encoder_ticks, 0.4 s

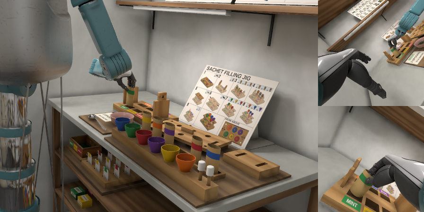R joints 13 25 -45 90 -43 -68 103, 499 -254 136, 52 -13 -84, 66 -57 49, 0, tips 14 39 124, 20 55 125, 4 54 125. L joints 17 31 -28 97 81 -41 -50, 464 101 231, 27 -44 -86, -45 73 -51, 96, tips 15 12 123, 21 -106 124, 4 -106 125. Torso joints 523. Base. Camera -1029 -821 495, 93 25 -26, 28 -96 7
2197,2330,1535,3071,1558,1278,3222,0,14,39,124,20,55,125,4,54,125,2242,2406,1730,3157,2967,1576,1480,96,15,12,123,21,-106,124,4,-106,125,523,0,0,2048

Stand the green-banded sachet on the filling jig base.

2204,2314,1547,3061,1575,1260,3214,0,13,47,122,20,48,122,4,51,123,2242,2406,1730,3157,2967,1576,1480,96,15,12,123,21,-106,124,4,-106,125,523,0,0,2048
